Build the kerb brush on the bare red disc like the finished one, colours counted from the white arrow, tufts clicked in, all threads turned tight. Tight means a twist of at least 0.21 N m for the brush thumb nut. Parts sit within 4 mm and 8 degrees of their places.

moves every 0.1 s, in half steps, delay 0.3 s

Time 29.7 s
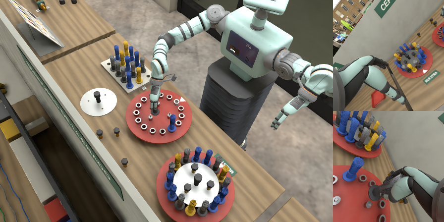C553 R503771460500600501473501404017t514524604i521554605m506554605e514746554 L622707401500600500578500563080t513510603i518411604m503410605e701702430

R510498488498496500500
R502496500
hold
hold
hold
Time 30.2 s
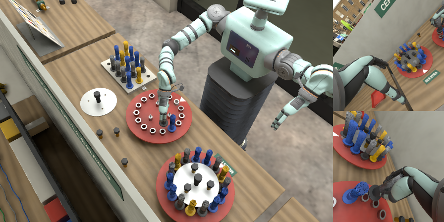C553 R513772446500600500481500402017t514524604i521554605m506554605e520744541 L622707401500600500578500563080t513510603i518411604m503410605e701702430

hold
R499496504
R499496506
hold
hold
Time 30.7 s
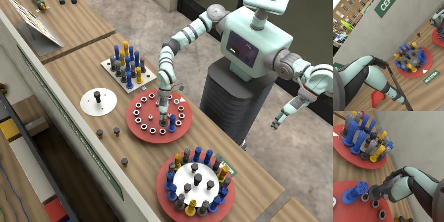C553 R513772446500600500481500402017t514524604i521554605m506554605e520744541 L622707401500600500578500563080t513510603i518411604m503410605e701702430

hold
hold
R500522502
R498548502
R500558502
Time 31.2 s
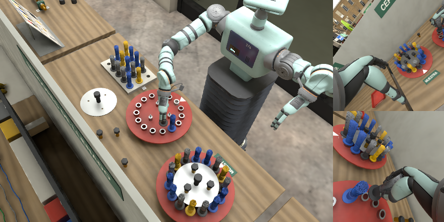C553 R512772447500600500481500402017t514524604i521554605m506554605e520744542 L622707401500600500578500563080t513510603i518411604m503410605e701702430

R500554502
R501544504
R501534504
R501530504
R503528505
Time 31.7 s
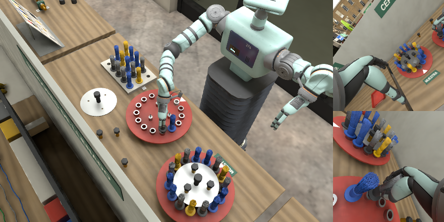C553 R512785446500600500481500402017t514524604i521554605m506554605e522750542 L622707401500600500578500563080t513510603i518411604m503410605e701702430

R501526504
R501530506
R499532506t501519494i498491498
R501526506
R501508506
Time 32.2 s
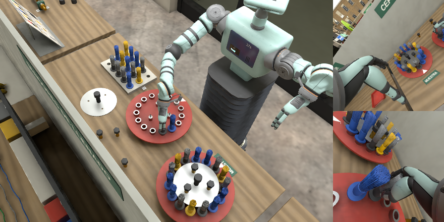C553 R512791446499600499481498402017t513524604i521553605m505554603e524753542 L623707402500600500578501563080t513510603i518411604m503410605e701702430

R499490504
R499488504
hold
hold
hold
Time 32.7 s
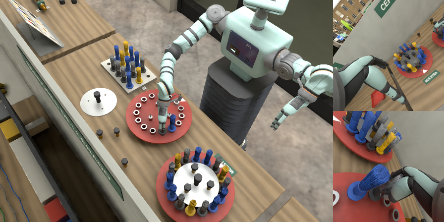C553 R512791446500600500481500402017t513523604i520553606m506553604e524753543 L622707401500600500578500563080t513510603i518411604m503410605e701702430

R501494504t501515495i499493497m499494497
R501498504t500505499i500497499m500498499
Rt500499500i500501500m500501500
R501494504t500498500
R501472504t500498500i499502500m500501500
R499444504t500498500i500502500m500502500
R496422511t500495500i500506500m500505500
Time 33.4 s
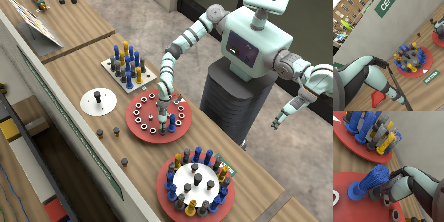C553 R512791447500600500481500402020t513523604i521555606m505555605e524753543 L622707401500600500578500563080t513510603i518411604m503410605e701702430

R490414525t500493500i500508499m500508500
R473436550t500495500i499507499m500508500
R458466578i498501498
R449492593i499497499m500501500
R446506598i500497500m500498500
